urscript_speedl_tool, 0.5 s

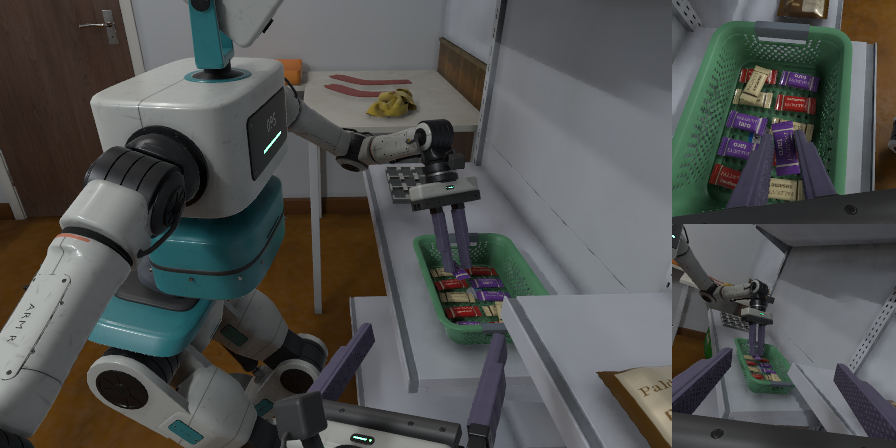R 90 338 346, 45 7 89, 87 -27 -41, 128. L 236 521 751, 17 86 -48, -94 0 -34, 27. Base. Camera 589, 0 50 87, 100 1 0

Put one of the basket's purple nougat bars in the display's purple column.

speedl(in_tool([0.000, 0.000, 0.000, 0.00, 0.00, 0.00]), a=5) # right
rq_move(0) # right
speedl(in_tool([-0.058, -0.048, -0.110, 0.29, 0.02, -0.61]), a=5) # left
rq_move(211) # left
set_base([0.000, 0.000, 0.000])
